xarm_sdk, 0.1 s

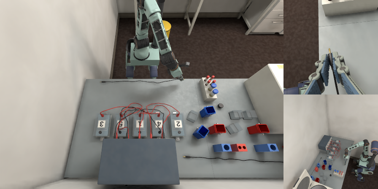R 360 296 88, -9 51 -85, 98 18 1, 10. Base. Camera 887 5 889, -44 0 -90, 0 100 0
arm.set_servo_cartesian([360.4, 295.7, 87.6, 179.5, -31.3, 100.4])
arm.set_gripper_position(61)
base.move(0.0, 0.0, 0.0)

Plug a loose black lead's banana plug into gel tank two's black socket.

arm.set_servo_cartesian([405.1, 290.2, 105.6, 170.9, -19.7, 111.7])
arm.set_gripper_position(1)
base.move(0.1, 0.0, 0.0)
